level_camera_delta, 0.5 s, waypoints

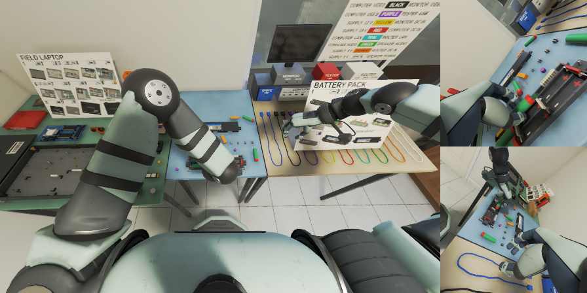R 268 444 323, -1 100 -1, -94 0 34, 24, tips 12 21 105, 20 58 105, 5 57 105, -8 34 55. L -19 563 290, -4 99 14, 5 14 -99, 13, tips 12 -27 105, 20 -52 106, 5 -53 105, -9 -37 47. Base. Head 0 58. Camera 608, 0 85 53, 100 0 0

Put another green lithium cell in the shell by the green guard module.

R500500500500500500501t500500500i500499500m500499500r500500500 L503506500500496506487t502487496i499507498m500505498r500500500 B500500500
